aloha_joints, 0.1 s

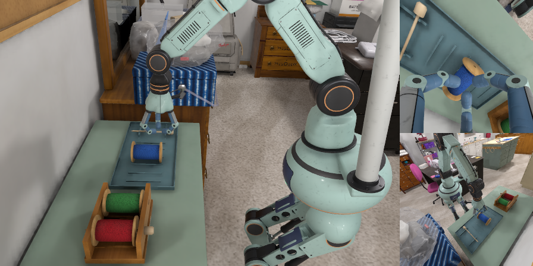R joints -3 26 100 -1 42 -104, 490 31 113, 4 1 -100, -31 95 -1, 22, tips 0 -19 133, 17 9 133, -16 10 133. Torso joints 222. Camera 259 894 659, 9 -85 -52, -99 -13 5
[-0.060, 0.452, 1.751, -0.010, 0.728, -1.818, 0.16, 0.000, -0.019, 0.133, 0.017, 0.009, 0.133, -0.016, 0.010, 0.133, 0.222]

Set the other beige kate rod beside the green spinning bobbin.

[0.037, 0.494, 1.672, 0.005, 0.780, -1.871, 0.16, 0.000, -0.019, 0.133, 0.016, 0.009, 0.133, -0.016, 0.010, 0.132, 0.222]
